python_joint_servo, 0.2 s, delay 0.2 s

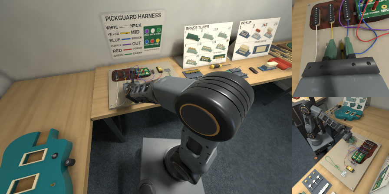R joints -44 8 127 -119 26 -45, 464 289 37, 83 27 -49, 30 -95 0, 26. Torso joints 353. Base. Camera 14 170 493, 61 3 -79, 4 -100 0
arm.servo_j([-0.768, 0.143, 2.215, -2.071, 0.458, -0.787])
arm.gripper.move(0.026)
torso.move(0.353)
base.move(0.000, 0.000, 0.000)

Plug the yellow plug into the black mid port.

arm.servo_j([-0.765, 0.171, 2.230, -2.155, 0.475, -0.698])
arm.gripper.move(0.015)
